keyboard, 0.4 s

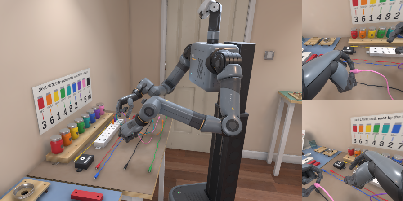R -144 432 1060, -6 77 -64, -100 -6 2, 14, tips 24 25 124, 25 67 125, 6 44 75, -13 40 66. L -101 497 924, 0 89 45, 95 -15 29, 0, tips 16 -35 107, 25 -57 108, 6 -45 63, -14 -43 56. Base. Camera 617, 0 31 95, 100 -1 0

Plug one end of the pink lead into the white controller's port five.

R> d17 f21 s32 k4 L> a20 r2 w50 i13 q4 l1
